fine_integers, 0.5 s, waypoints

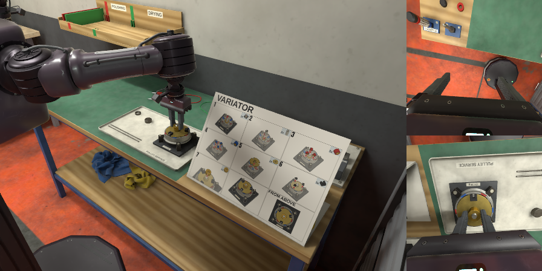R 489 -281 89, 0 0 -100, 7 100 0, 29. L 360 453 280, 0 0 -100, 0 -100 0, 110. Base. Camera -254 -843 661, 71 43 -56, 52 -86 0
48928,-28069,8883,1122,31395,-6,2904,35996,45291,28046,31397,1,-39,11000,0,0,0

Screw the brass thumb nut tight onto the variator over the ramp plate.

48966,-28110,9342,1114,31404,-14,4404,36004,45278,28047,31400,1,-40,11000,2,14,3
